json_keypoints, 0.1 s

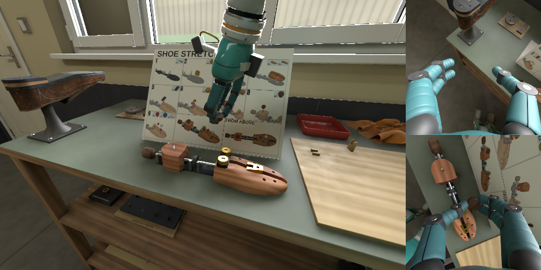R 519 -83 138, 34 11 -93, 76 -61 20, 17, tips 0 -18 146, 12 16 146, -12 16 146. L 507 349 259, 60 16 -78, 26 -97 0, 69, tips 0 44 145, 12 -43 147, -12 -43 147. Base. Head -7 28. Camera 197 -11 253, 88 -11 -46, -12 -99 0
{"right": {"points": [478.1, -96.8, 249.6, 504.8, -72.1, 133.7, 533.0, -94.8, 141.3], "thumb": [0.0, -17.9, 145.8], "index": [11.5, 16.0, 145.9], "middle": [-11.5, 16.5, 146.3]}, "left": {"points": [434.7, 329.9, 353.6, 518.1, 305.7, 259.4, 495.1, 392.1, 259.4], "thumb": [0.0, 43.9, 145.5], "index": [11.5, -42.6, 146.7], "middle": [-11.5, -42.5, 146.6]}, "base": [0.0, 0.0, 0.000], "head": [-0.121, 0.480]}

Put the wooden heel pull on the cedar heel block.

{"right": {"points": [490.4, -75.6, 250.6, 511.5, -59.1, 133.1, 531.3, -68.6, 137.4], "thumb": [0.0, -7.2, 142.2], "index": [11.5, 6.7, 142.4], "middle": [-11.5, 8.8, 143.1]}, "left": {"points": [434.8, 329.8, 353.3, 518.1, 305.4, 259.2, 495.1, 392.1, 259.0], "index": [11.5, -42.7, 146.7], "middle": [-11.5, -42.9, 146.7]}, "base": [-0.1, -0.2, 0.000], "head": [-0.120, 0.480]}
